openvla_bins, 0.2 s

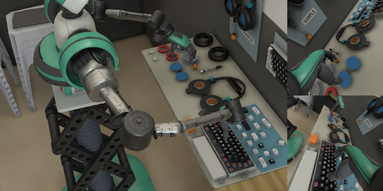R 297 124 1580, 8 74 67, 5 -68 73, 64, tips 15 7 125, 24 86 126, 7 86 126, -10 40 66, -22 39 59. L 174 -166 1948, 10 74 66, -98 -5 20, 63, tips 15 -8 125, 24 -86 126, 6 -86 125, -10 -41 65, -22 -39 59. Base. Camera 1249, -9 -74 -66

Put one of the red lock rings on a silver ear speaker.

128 128 128 128 128 128 170 128 128 128 128 128 128 128 128 128 128 128 128 128 128 128 111 105 158 126 106 108 167 128 128 128 128 128 128 128 128 128 128 128 128 128 128 128 128 128 128
